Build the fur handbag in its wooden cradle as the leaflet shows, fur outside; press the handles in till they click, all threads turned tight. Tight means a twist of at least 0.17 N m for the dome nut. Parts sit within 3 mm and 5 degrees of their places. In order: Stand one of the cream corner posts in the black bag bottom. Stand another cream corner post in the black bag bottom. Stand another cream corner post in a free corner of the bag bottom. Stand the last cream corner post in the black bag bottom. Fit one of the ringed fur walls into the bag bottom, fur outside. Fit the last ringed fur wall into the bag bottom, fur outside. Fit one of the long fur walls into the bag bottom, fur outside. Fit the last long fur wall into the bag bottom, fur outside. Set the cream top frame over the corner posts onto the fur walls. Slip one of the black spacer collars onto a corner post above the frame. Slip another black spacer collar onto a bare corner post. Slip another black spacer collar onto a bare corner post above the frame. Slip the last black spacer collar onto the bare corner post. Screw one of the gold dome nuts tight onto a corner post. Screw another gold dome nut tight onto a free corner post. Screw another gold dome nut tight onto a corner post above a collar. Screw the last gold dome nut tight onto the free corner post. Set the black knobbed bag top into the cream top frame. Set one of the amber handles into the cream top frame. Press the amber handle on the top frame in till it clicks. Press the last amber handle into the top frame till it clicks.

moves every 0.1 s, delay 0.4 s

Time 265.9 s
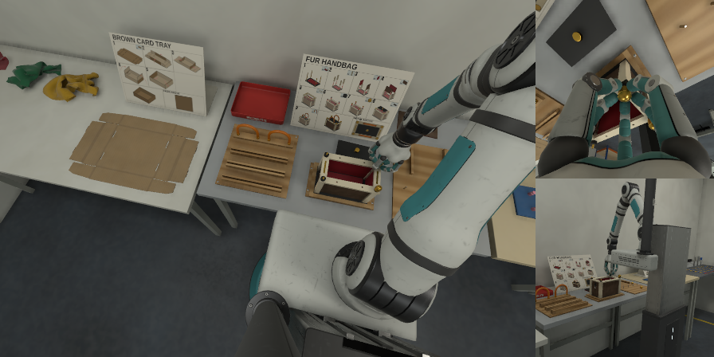C566 R600696350499600500475499403024t500479645i519494646m511516646r489516646l481494646e576545304

R499498498500450499500r499501500
R499498499500448500500
R499499499500448501500
R500499499500448501500
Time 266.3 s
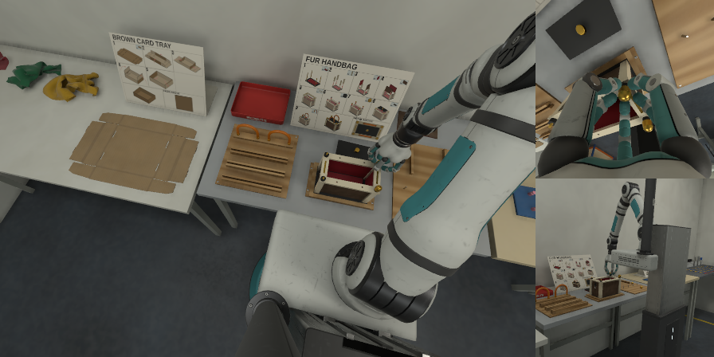C566 R600696350500600500497500400027t500478647i521493647m513518647r488517646l480493646e576545304

R500499499500448500500
R500499499501448500500
R500500499500448500500
R501499499500448500500
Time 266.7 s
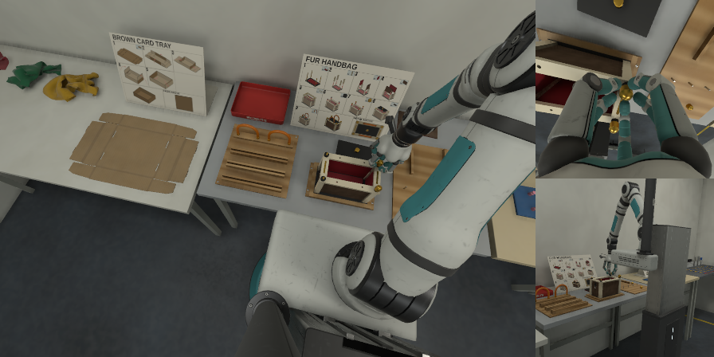C566 R599695350500600500568500427028t500478647i521493647m513517647r487518646l479493647e575545304

R500499499500448500500
R500499499500448500500
R500500499500448500500
R500500499500448500500
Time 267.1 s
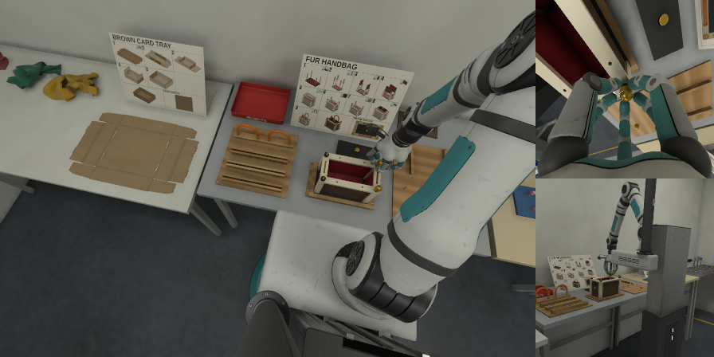C566 R599695350500600500600500497028t500478647i521493647m513517647r487518646l479493647e575545304

R500499498500448500500
R500499499500448500500
R501499499500448500500
R501499499500448500500
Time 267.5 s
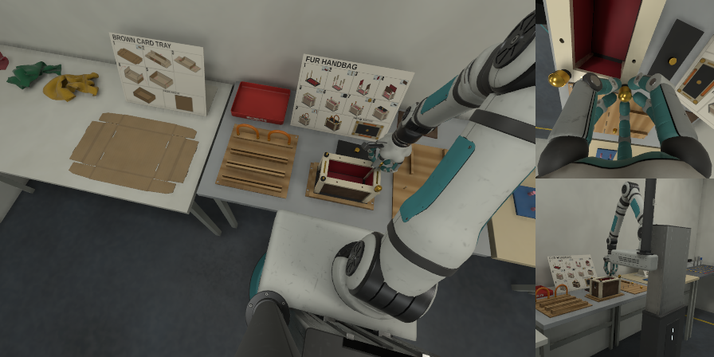C566 R599695350500600500572500569028t500478647i521493647m513517647r487518646l479493647e575545304

R500499499500448500500
R500499499500448500500
R500499499500448500500
R500499499500449500500
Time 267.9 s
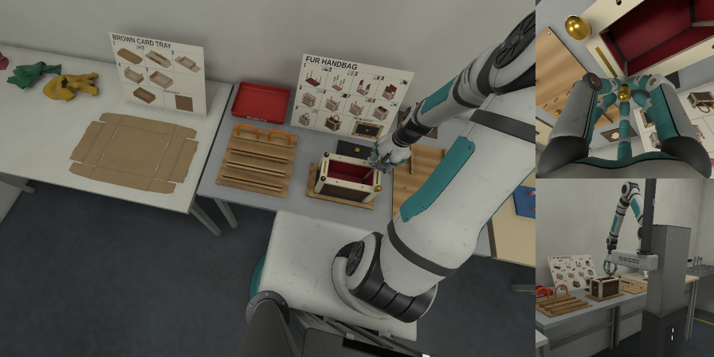C566 R599695350500600500502500600028t500478647i521493647m513517647r487518646l479493647e575545304

R500500499500449500500
R500500499500448500500
R500499498500448500500
R500499498500448500500
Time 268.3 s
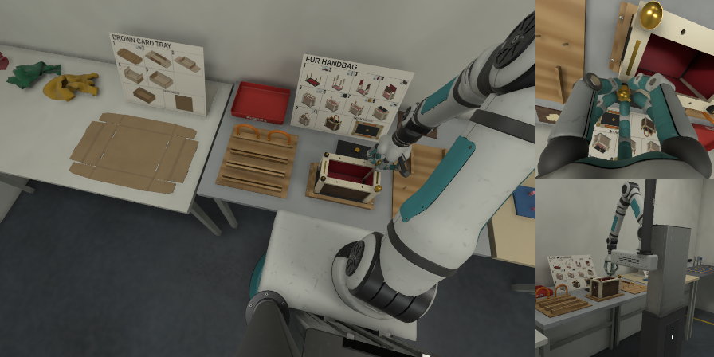C566 R599695350500600500430500572028t500478647i521493647m513517647r487518646l479493647e575545304

R501499499500449500500
R501499499500464500500
R500499499501484500500
hold
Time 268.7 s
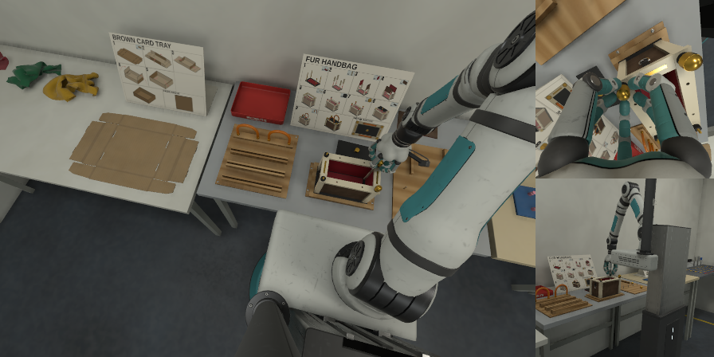C566 R599695350500600500400500502028t500478647i521493647m513517647r487518646l479493647e575545304

Rt500501500i499501500m499499500l501500500
Rt500504500i496502500m497497500r502497500l504501500
Rt500505500i495502500m497496500r503496500l505502500
Rt500505500i495502500m496496500l505502500
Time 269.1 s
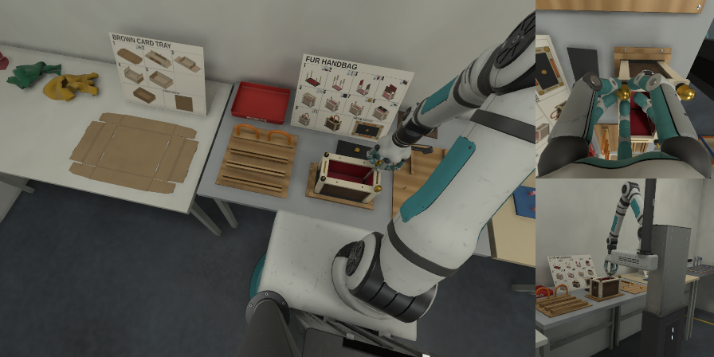C566 R599695350500600500409500459028t500478647i521493647m513517647r487518646l479493647e575545304

Rt500499500i494502500m497495500r503496500l506502500
Rt500499499i499500499m497495499r503496500l501500499
Rm499499499r503496500l501500499
Rt500504499i494502498m497497498r502498499l505502498
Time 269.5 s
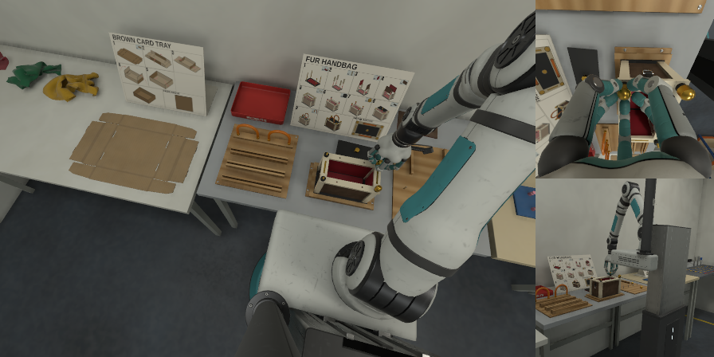C566 R599695350500600501408500460022t500481647i518494647m511515647r489515647l483495647e575545303

Rt500511495i484506492m492489492r507490492l516506492
Rt500518491i475509485m486481486r512483486l525508485
R500500499500501500500t500520488i471510480m484477481r515479482l529509480
R500499499500516500500
R500499499500537500500
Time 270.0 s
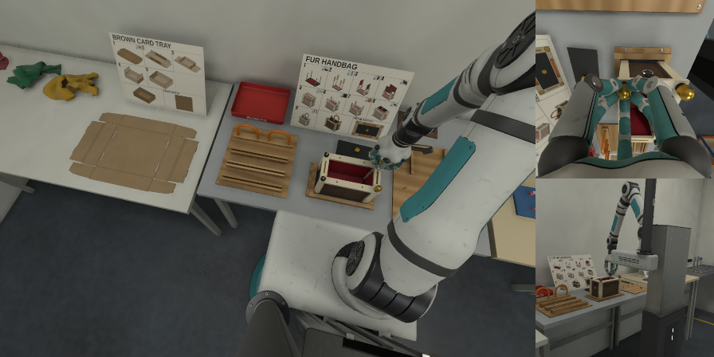C566 R599695350500600501408500460017t500481647i517494648m509512647r491513647l484495647e575545304

R500499499500549500500t500518489r513478482
R500499499500552500500i473510480l528507480
R500499498500552500500
R500499498500552500500
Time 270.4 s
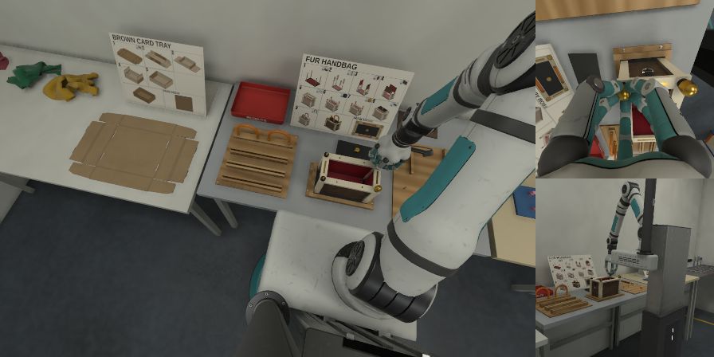C566 R599695350500600500403500477014t500483646i514494647m508511646r493512646l485496647e575545304

R500499499500552500500i474511481r512478483
R500499498500552501500
R500499498500552501500
R500499498500552500500
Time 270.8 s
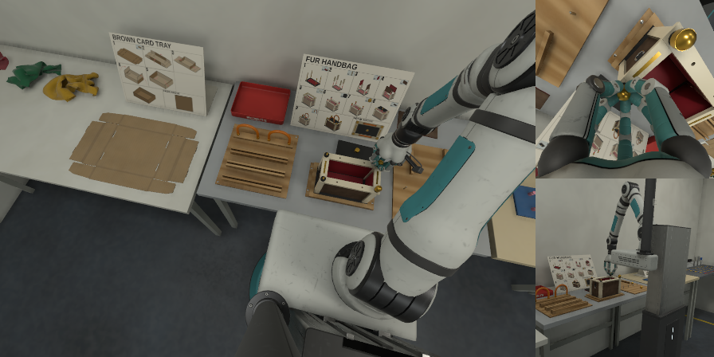C566 R599695350501600500414501552014t500483646i514494647m508511646r493512646l485496647e575545304

R499499498500552500500
R499499498500552500500
R500499498500552500500
R499500498500552501500i474512481m486478482r512477483l529507480
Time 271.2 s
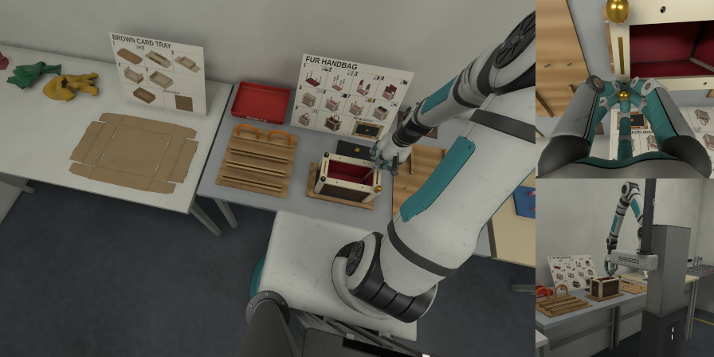C566 R599695350500600500476500597014t500483646i514495647m508511646r492512646l485496647e575545304

R499500498500552501500
R499499497500552500500
R498499497500552500500
R498500498500553500500
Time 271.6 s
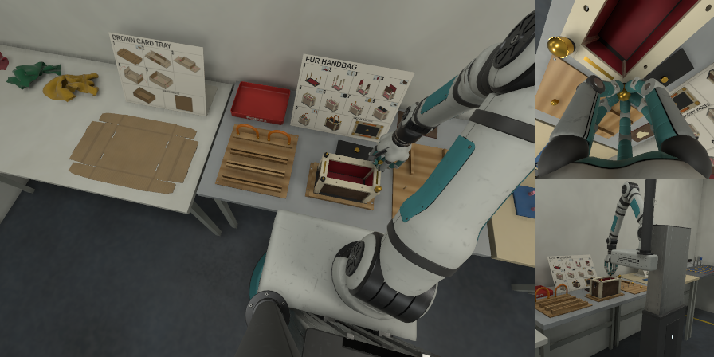C566 R599695350500600500552500585014t500483646i514495647m508511646r492512646l485496647e575545304

R498500498500553500500
R498499498500552500500
R498499498500552501500
R498499498500552501500
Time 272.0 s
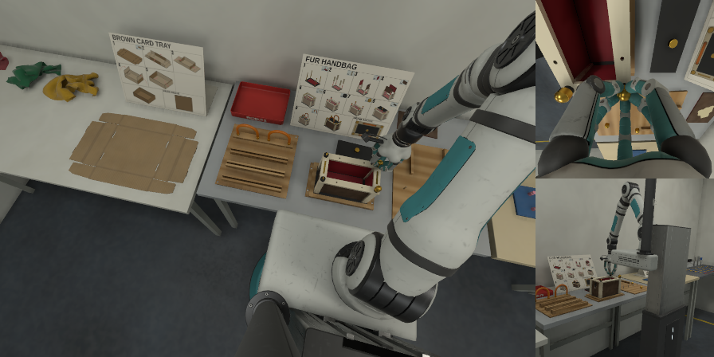C566 R599695350500600500597500523014t500484646i514496647m507512646r492513646l485496647e575545304

R498500498500552500500t500517490r511476482
R498500498500552500500
R498499498500552500500
R498499498500552500500
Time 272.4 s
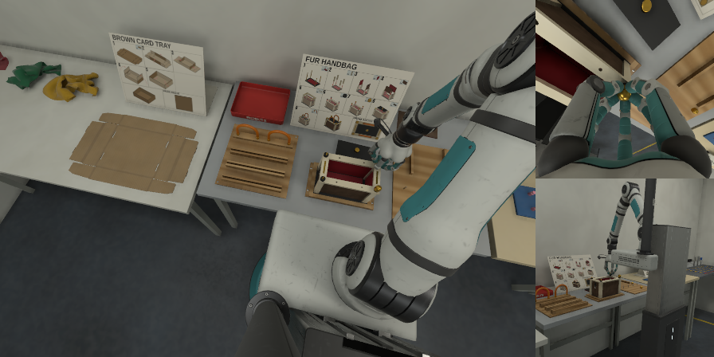C566 R600696350499600500585501447014t500483646i515496647m508512646r492512646l485496647e575545304

R498499498500552500500
R498499499500542500500
R498499499500522500500
hold
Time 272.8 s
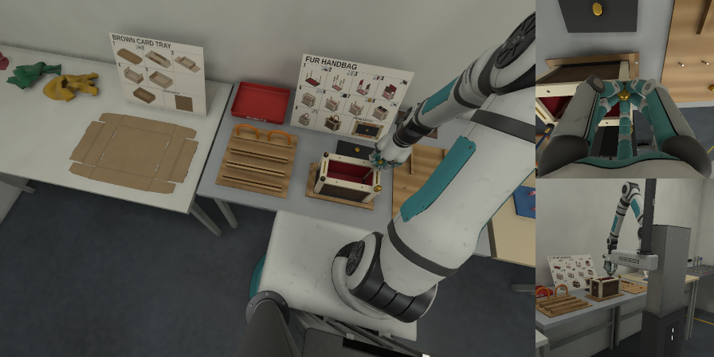C566 R599696350500600500522500402014t500483646i515496647m508512646r492512646l485496647e575545304

hold
Rt500514492i478510485m489481487r510481487l524507485
R499499499t500506497i491504495m496492496r504492496l510503495
Rt500499500i500500501m500501500r499500500l500499500
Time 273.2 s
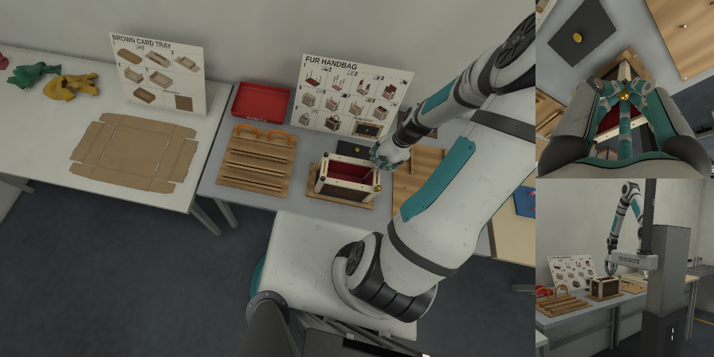C566 R599696350500600501473501404014t500483646i515495647m508512646r492512646l485496647e575545304

Ri501500500
R499500499m500500499r499500499l499500499
Rt500500499m500500499r499500499l499500499
Rt500498500i501500499m501502500r498502500l497500500
Rt500496499i503499499m502503499r497503500l496499500
Rm502503499r498503500l497499500
Rt500499500i503499499m501502500
R500499499500498500500t500501500m501502500l498499500
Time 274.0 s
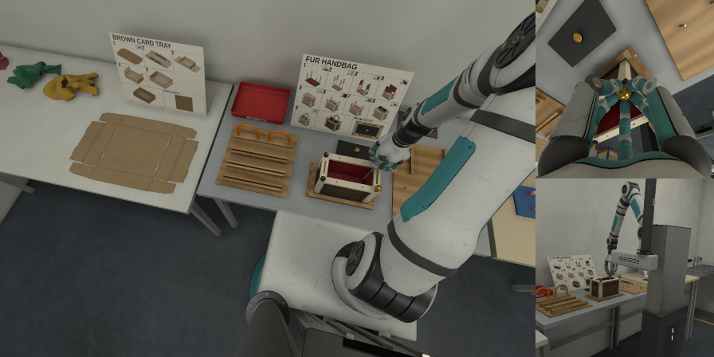C566 R599696350500600500474500404019t500481647i517494648m509513647r491514646l483495647e575545304

R501499499500480500500t500501501m502502501r499501501
R501499500500460500500
R500500500500450500500
R500500500500448500500
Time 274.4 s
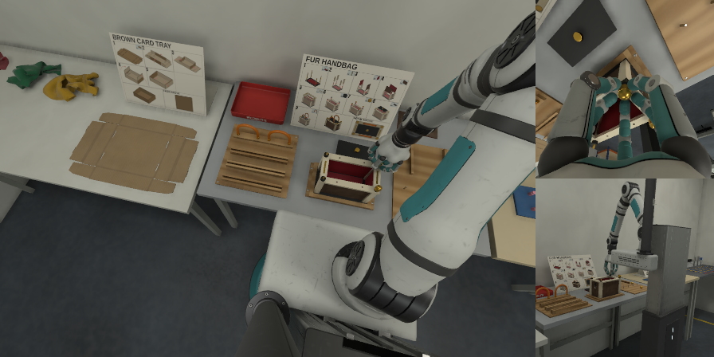C566 R599696350500600500474500404026t500477646i520494647m511516646r488516646l480494647e576545304

R500499500500448500500l501500500
R500499500500448500500
R500499499500448500500
R500499499500448500500
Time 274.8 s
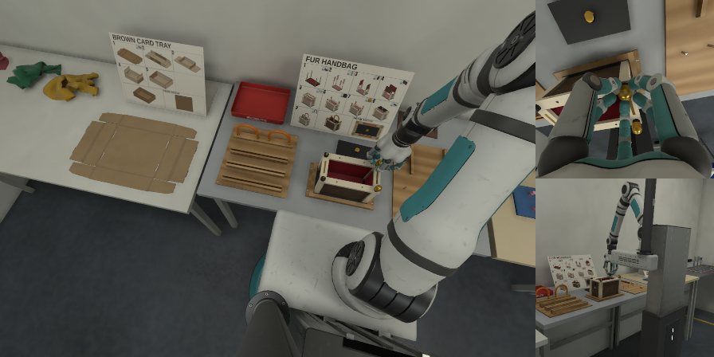C566 R599696350500600500523500403027t500478647i521493646m512518647r488517647l478493647e576545304

R500499499500448500500
R501499499500448500500
R501500499500448500500
R500500499500448500500
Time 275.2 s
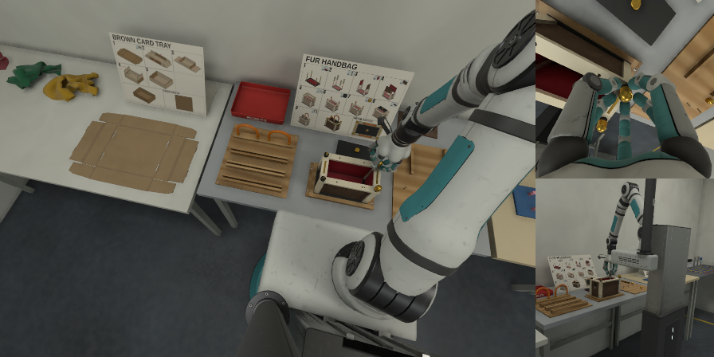C566 R599696350500600500585500448028t500478647i521493646m513518647r488518647l479493647e575545304

R500499498500448500500
R500499498500448500500
R500499499500448500500
R500499499500448500500
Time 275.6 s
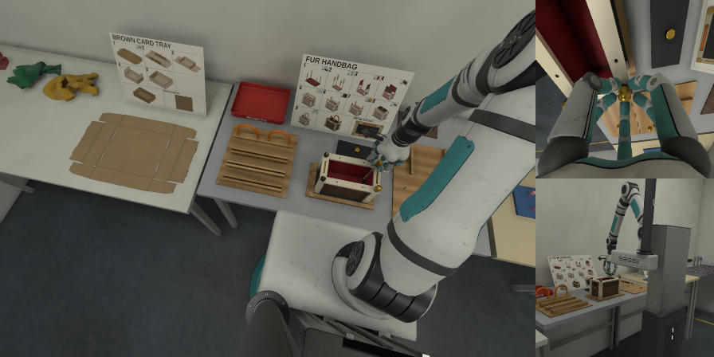C566 R599696350500600500597500524028t500478647i521493646m513518647r488518647l479493647e575545304

R501499499500448500500
R501500499500448500500
R500500499500448500500
R500499499500448500500
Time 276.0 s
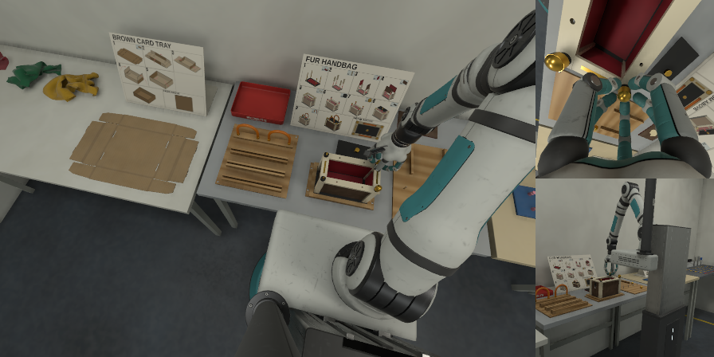C566 R599696350501600500551500586028t500478647i521493646m513518647r487518647l479493647e575545304

R500499499500447500500
R500499499500448500500
R500499499500448500500
R500499499500448500500
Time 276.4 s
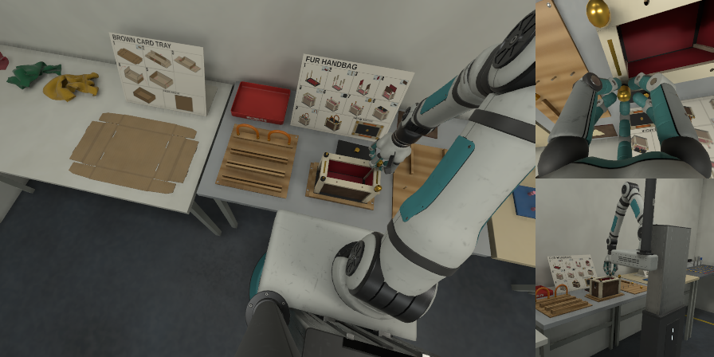C566 R599696350500600500475500597028t500478647i521493646m513518647r487518647l479493647e575545304

R500499499500448500500
R500499499500448500500
R500499499500448500500
R500500499500461500500
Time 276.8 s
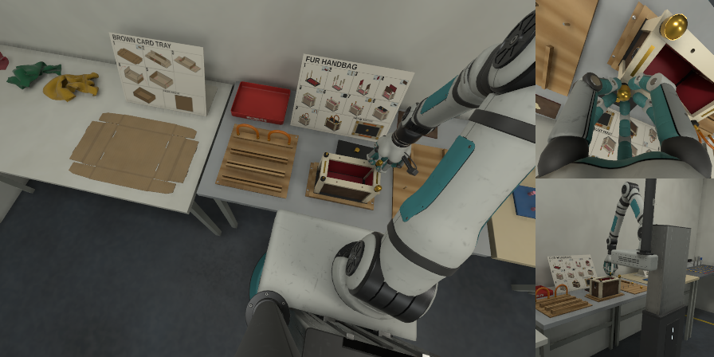C566 R599696350500600500413500550028t500478647i521493646m513518647r487518647l479493647e575545304

R501500499500483500500
hold
R500499498t500501500m500499500r501499500l501500500
R500499498500500500500t500504500i497501500m498497500r503496500l505501500
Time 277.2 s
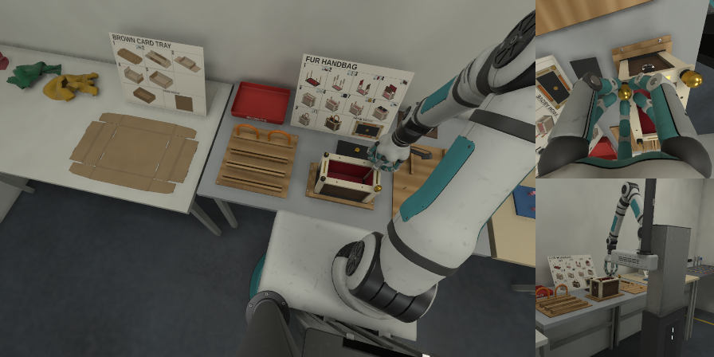C566 R599696350500600500404500474028t500478647i521493646m513518647r487518647l479493647e575545304

R500499499t500505500i496501500m497496500r503495500l506502500
Rt500505500i496501500m497496500r503495499l506502499
Ri495501500m497495500r504495499l506502499
Rt500500499i495502500m497495500r501499500l506502500
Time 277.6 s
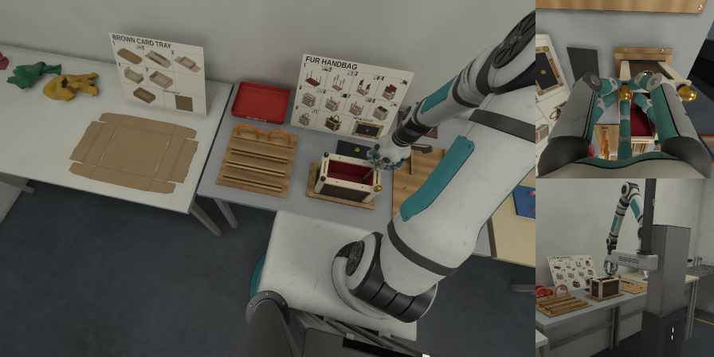C566 R599696350500600500409500459027t500478647i521493646m513518647r488517647l479493647e576545304

Rt500505497i494502497m496495497r504494497l506502497
Rt500513493i485505490m490487489r510486489l516505489
Rt500520489i476508483m485480482r515479482l524508481
R500499499501514500500t500520488i475509482m485479481r516478481l526508480
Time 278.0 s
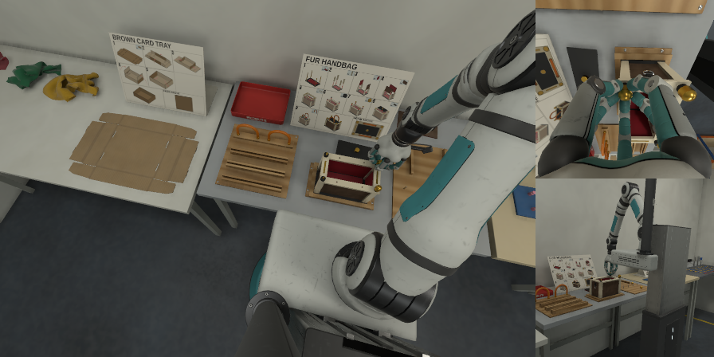C566 R599696350500600500409500459018t500482647i518494647m510514647r490513647l485495647e576545304

R500498499501535500500m485479482r516479482l525508482
R500498499500548500500l525506483
R500498499500551500500i477510484m484480483
R500499499500552500500
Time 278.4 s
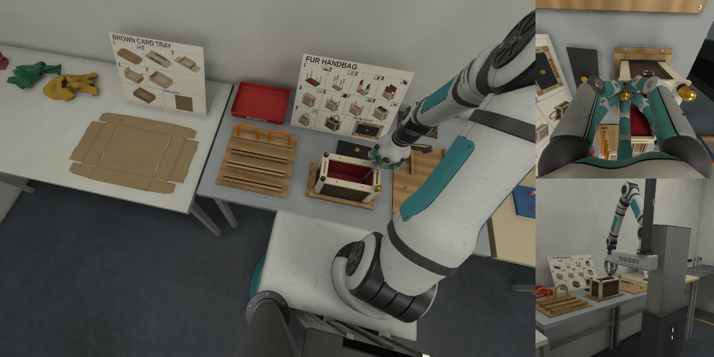C566 R599696350500600500409500459015t500483646i516494646m509513646r491512646l486496646e576545304

R499498498500552500500
R499498498500552500500i477511483l525505482
R499499499500552500500
R499499499500552501500
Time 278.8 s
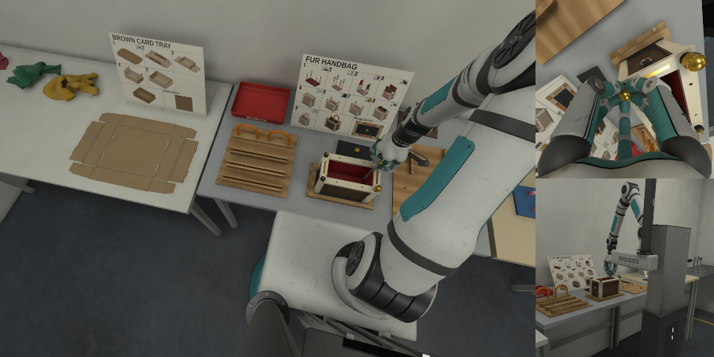C566 R599696350500600500402500521014t500484646i516493646m510512646r491511646l486497646e575545304

R499499499500552501500
R499499499500553500500t500518489l526504482
R498499499500553500500
R498499499500552500500
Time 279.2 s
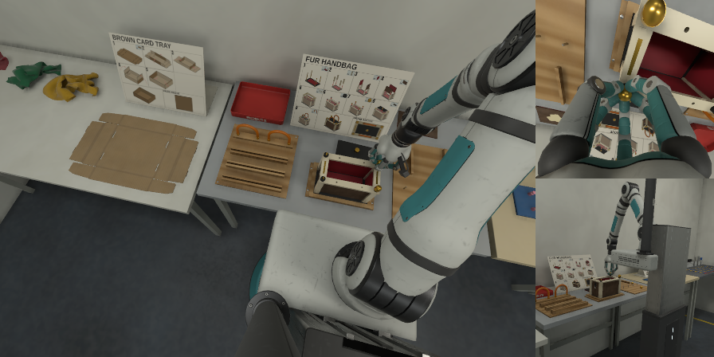C566 R599696350501600500446500584014t500484646i516494646m509512646r491511646l486496646e575545304

R498499499500552500500
R498499499500552500500
R498499500501552500500i478511484
R498499500501552500500
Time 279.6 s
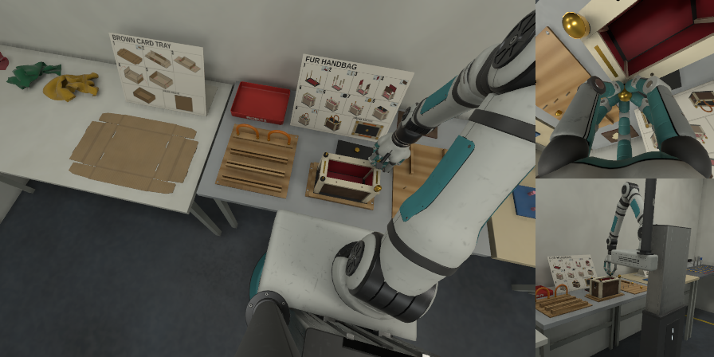C566 R599696350500600500523500597014t500484646i515494646m509512646r491511646l486496646e575545304

R499499499500552500500
R499499500500552500500
R499499500500552500500
R499498500501552500500
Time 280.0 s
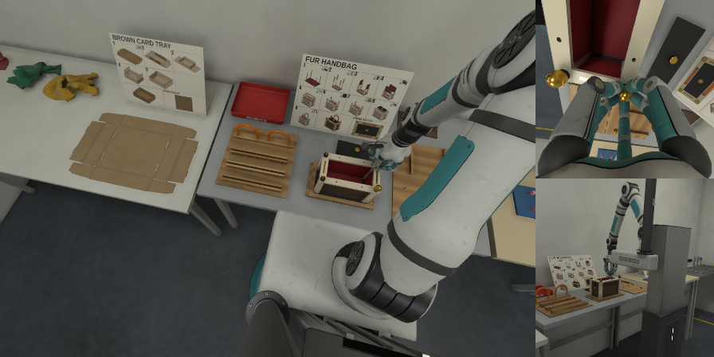C566 R599696350500600500585500552014t500484646i516494646m509513646r491511646l486496646e575545305

R499498500501552500500
R499499500500552500500
R499499500500552500500r517480483l526503482
R499498500500552500500
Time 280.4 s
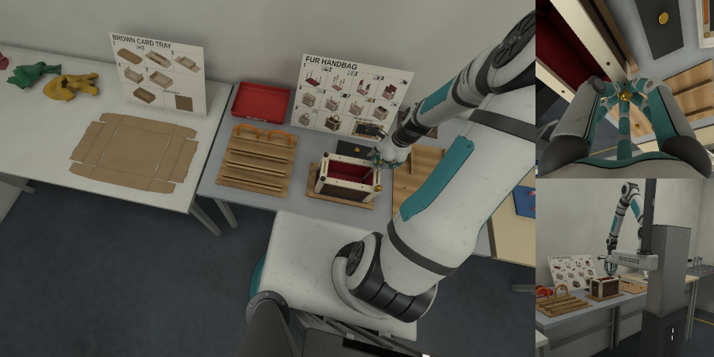C566 R599696350500600499597500477014t500484646i516494646m509513646r491511646l487496646e575546305

R500498500500552500500
R500499500500552500500
R500499499501544499500
R500499499500524499500
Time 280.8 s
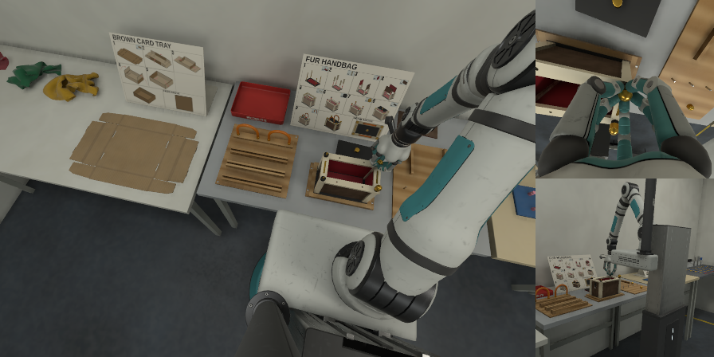C566 R599696350500600499552500415015t500484646i516494646m509513646r491511646l487496646e576546305

R500499499500507500500
hold
hold
Rt500511494i486507491m490487490r511488490l517502490
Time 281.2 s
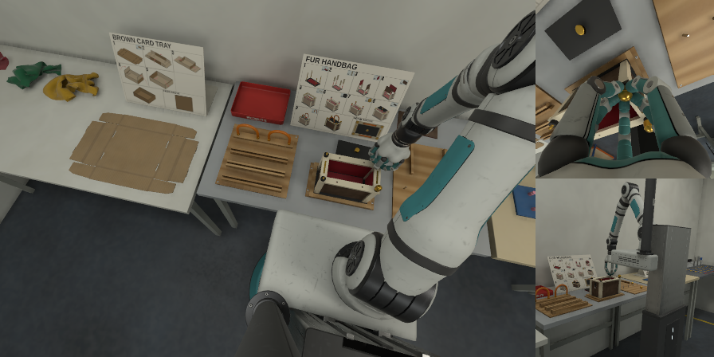C566 R599696350500600500480500402015t500484646i516494646m509513646r491511646l487496646e576546305

Rt500502499i497501499m498498499r502498499l503500499
Rt500499500i501500500m500501500r500501500l499500500
R500499499
Rt500499499i500500499m500500499r500500499
Ri500500499m500500499r499500499l500499499
Rt500497499i503499499m502502499r498502499l497498499
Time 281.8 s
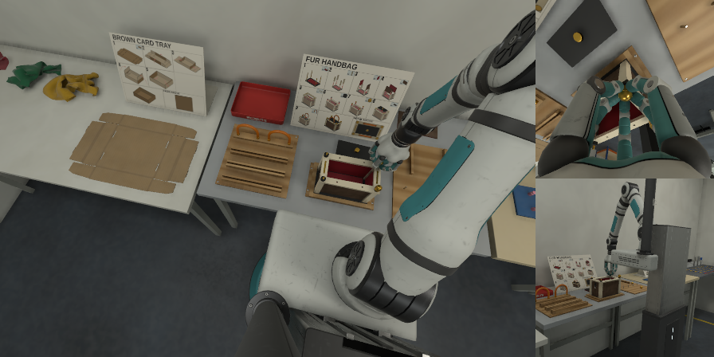C566 R599696350500600500474500403017t500483646i517494646m510514647r491512647l486496647e576546305

Rt500496500m502503500r498503500
Rt500498500r498502500l497499500
Rt500499501i501500501r498503501l496499501
R500499499500492500500
R500499499500472500500
R500498498500456500500r500501500
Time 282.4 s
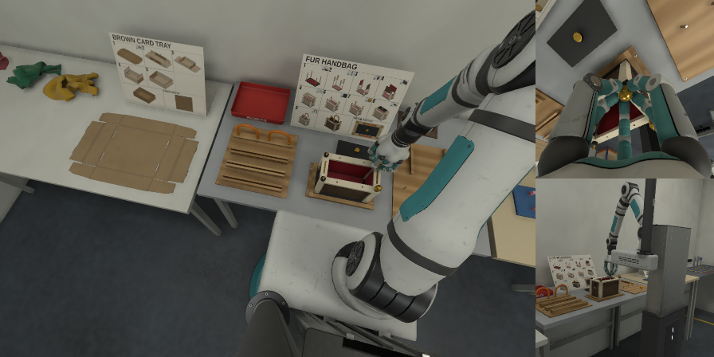C566 R599696350500600500475500403023t500479646i520493645m512516646r489515646l483494646e576546305

R500498498500450500500
R500499499500449501500
R500499499500448501500
R501499499501448500500
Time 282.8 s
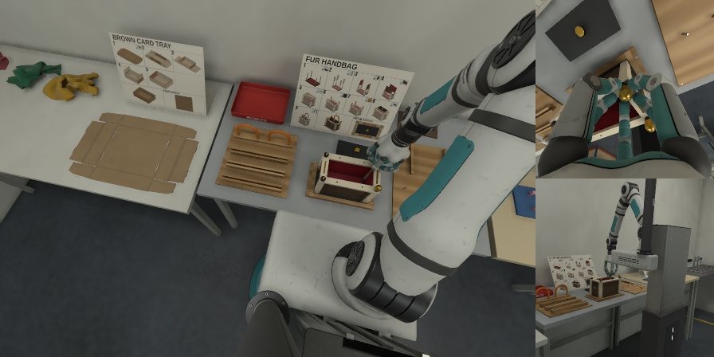C566 R599696350500600500493500400027t500478646i521493646m512517646r487517647l480493646e576545305

R501499499501449500500
R500499498500449500500
R500500499500449500500
R500500499500449500500
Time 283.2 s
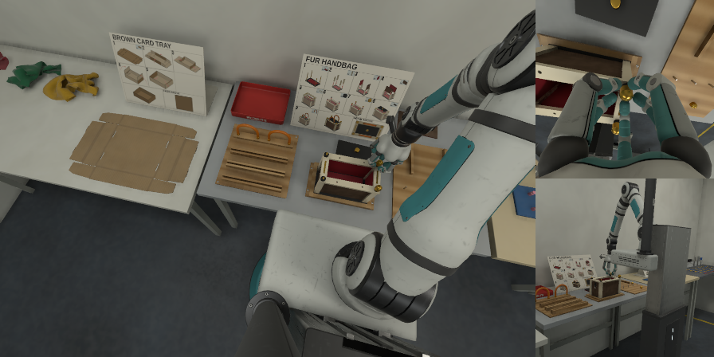C566 R599696350500600499565500424027t500478647i521493646m512517646r487518647l479493646e575545304

R500499499500449500500
R500499499500449500500
R500499499500449500500
R501499499500449500500
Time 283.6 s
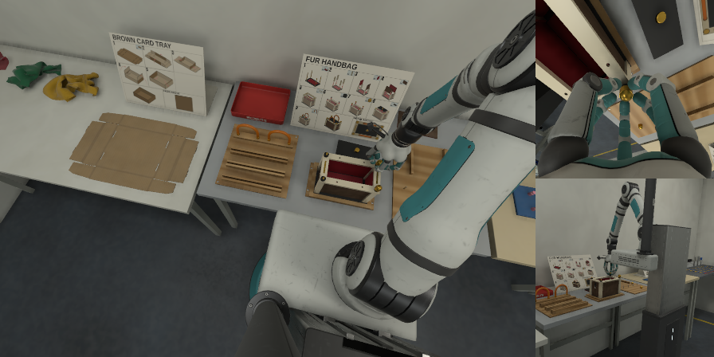C566 R599696350500600500600500491027t500478647i521493646m512517646r487518647l479493646e575545304

R501499499500449500500
R500499499500449500500
R500500499500448500500
R500500499500448500500
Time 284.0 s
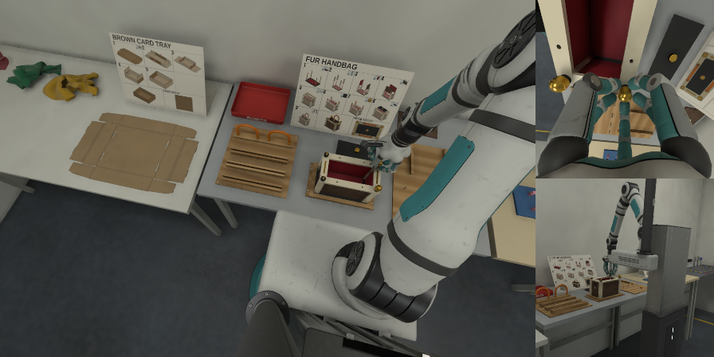C566 R599696350500600500577500563027t500478647i521493646m512517646r487518647l479493646e575545304

R500499499500449500500
R500499499500449500500
R500499498500449500500
R500499499500449500500
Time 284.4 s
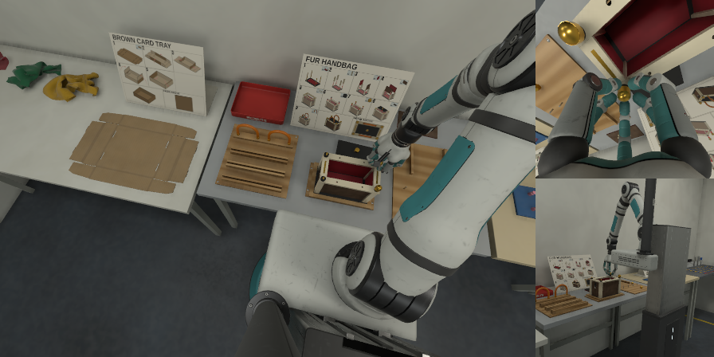C566 R599696350500600500510500599027t500478647i521493646m512517646r487518647l479493646e575545304

R500499499500449500500
R500500499500449500500
R501500499500449500500
R501499499500449500500
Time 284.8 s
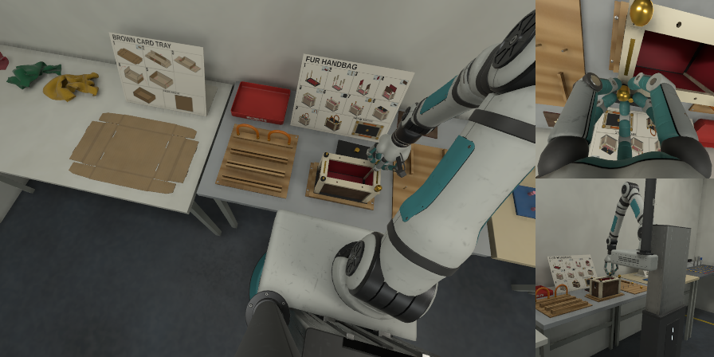C566 R599696350500600500438500578027t500478647i521493646m512517646r487518647l479493646e575545304

R500499498500449500500
R500499498501457500500
R500499499501476500500
hold
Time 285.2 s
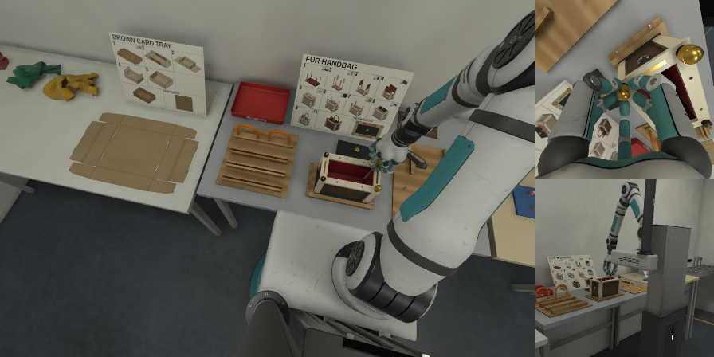C566 R599696350500600500401500512027t500478647i521493646m512517646r487518647l479493646e576545304

hold
Rt500503500i498501500m499498500r502498500l502501500
Rt500505500i496502500m498496500r503496500l505501500
Rt500505500m497496500
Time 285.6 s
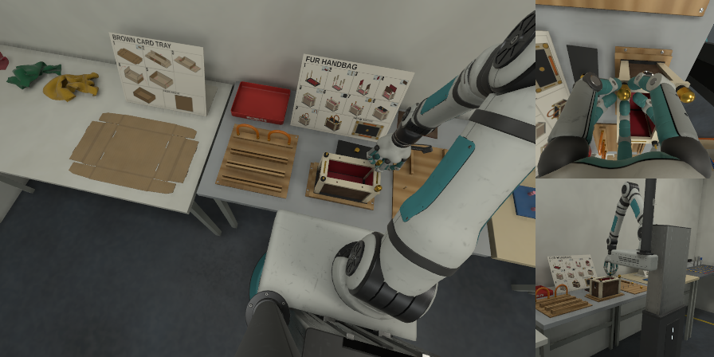C566 R599696350500600500411500455027t500478647i521493646m512517646r487518647l479493646e575545304

Rt500501500i496502500m497496500r503496500l505501500
Ri499500500m497496500r503496500l505502500
Rt500499499m497496500r503496500l501500500
Rt500507497i492502496m496494496r504494496l508503496
